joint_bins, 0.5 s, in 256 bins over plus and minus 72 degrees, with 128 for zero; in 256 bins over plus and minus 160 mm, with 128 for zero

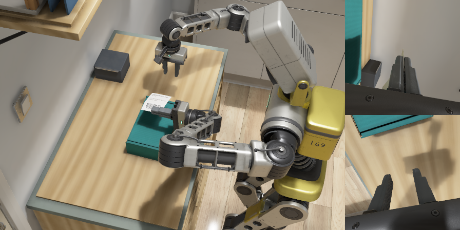R joints 88 34 -76 87 88 -103 -36, 495 -161 167, 0 0 -100, 100 -2 0, 34. L joints 96 18 -123 125 -1 -103 -150, 486 51 181, 100 -2 -7, 7 0 100, 0. Torso joints 413. Base. Camera 104 1037 1452, 19 -60 -78, -95 -31 0

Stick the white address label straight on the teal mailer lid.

128 128 128 128 128 128 128 79 128 128 128 128 128 128 128 8 128 128 128 132
